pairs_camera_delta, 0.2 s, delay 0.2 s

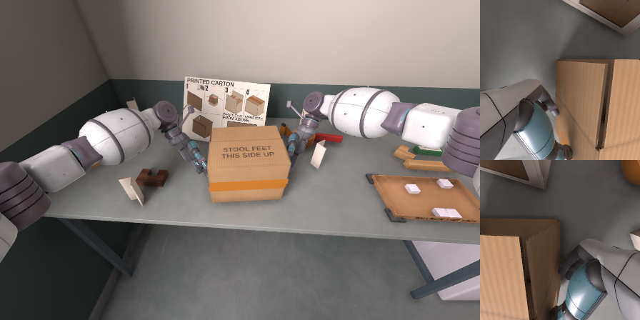R 171 15 743, -50 76 -41, 8 52 85, 65, tips 15 15 153, 28 100 155, 6 100 154. L -125 37 731, 64 69 -34, 3 -47 -88, 41, tips 20 -16 153, 21 -101 154, 8 -55 93. Base. Head -7 43. Camera 1415, 0 -73 -68

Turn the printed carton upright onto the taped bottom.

R: position x=-8 y=-16 z=-22 rotation rx=+13.3 ry=-0.2 rz=+1.2 grip=-1 thumb thumb_x=+10 thumb_y=+1 thumb_z=+0 index index_x=+2 index_y=+0 index_z=+0 middle middle_x=+0 middle_y=+0 middle_z=+1 | L: position x=+8 y=-20 z=-18 rotation rx=+13.3 ry=+0.4 rz=+0.6 grip=-1 thumb thumb_x=+2 thumb_y=+1 thumb_z=+1 index index_x=+2 index_y=+3 index_z=+1 middle middle_x=+0 middle_y=+0 middle_z=+0 | base forward=+0 left=+0 turn_left=+0.0
